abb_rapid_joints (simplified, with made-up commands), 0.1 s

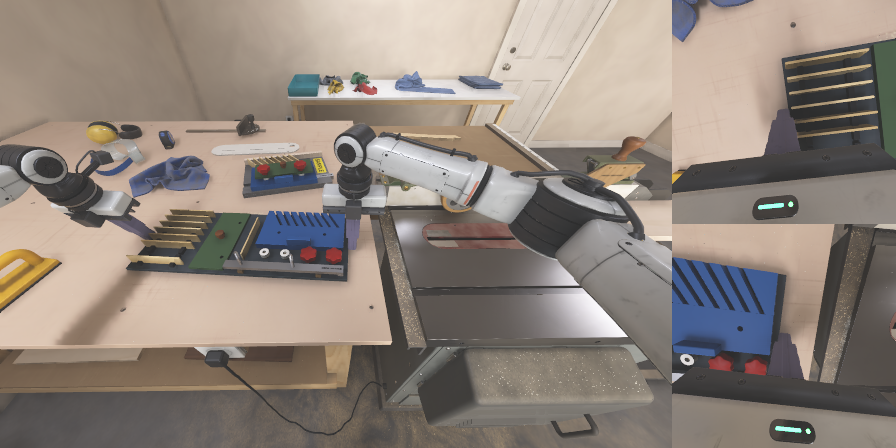R joints 82 11 -82 69 80 -95 63, 531 -42 941, -1 -3 -100, -8 -100 3, 0. L joints 70 67 -67 76 79 -74 4, 563 500 942, 30 0 -95, -6 -100 -2, 0. Torso joints 402. Base. Head 0 44. Camera 154 1 1375, 72 0 -70, 0 -100 0
T_ROB_R: MoveAbsJ [82.3,10.7,-82.4,69.5,80.2,-94.5,62.5], v10, fine, tool0;
T_ROB_R: g_MoveTo 0.0;
T_ROB_L: MoveAbsJ [69.5,66.7,-67.5,75.6,79.2,-74.0,3.8], v10, fine, tool0;
T_ROB_L: g_MoveTo 0.0;
Set_torso [402.0];
Set_base [0.0,0.0,0.0];
Set_head [0.0,44.0];

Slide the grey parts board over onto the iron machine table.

T_ROB_R: MoveAbsJ [82.4,17.1,-81.9,77.1,81.4,-94.0,63.1], v400, fine, tool0;
T_ROB_L: MoveAbsJ [71.5,68.4,-70.8,83.5,80.1,-73.3,10.3], v400, fine, tool0;
T_ROB_L: g_MoveTo 0.4;
Set_head [0.1,43.9];
